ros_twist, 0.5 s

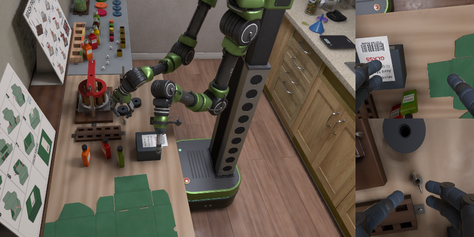R 551 143 63, -1 3 -100, -100 9 1, 29, tips 0 -24 145, 12 23 146, -12 22 146. L 406 435 177, 0 0 -100, 18 98 0, 90, tips 0 54 146, 12 -53 147, -12 -52 146. Base. Camera 555 1306 1170, -17 -70 -69, -98 16 9

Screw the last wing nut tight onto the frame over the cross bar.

right_twist: {linear: {x: -0.004, y: -0.001, z: -0.031}, angular: {x: -0.04, y: -0.02, z: 0.38}}
right_gripper: {position: 0.030}
right_thumb: {thumb_x: 0.000, thumb_y: 0.000, thumb_z: 0.000}
right_index: {index_x: 0.000, index_y: 0.000, index_z: 0.000}
right_middle: {middle_x: 0.000, middle_y: 0.000, middle_z: 0.000}
left_twist: {linear: {x: 0.000, y: 0.000, z: 0.000}, angular: {x: 0.00, y: 0.00, z: 0.00}}
left_gripper: {position: 0.090}
left_thumb: {thumb_x: 0.000, thumb_y: 0.000, thumb_z: 0.000}
left_index: {index_x: 0.000, index_y: 0.000, index_z: 0.000}
left_middle: {middle_x: 0.000, middle_y: 0.000, middle_z: 0.000}
cmd_vel: {linear: {x: 0.000, y: 0.000}, angular: {z: 0.000}}
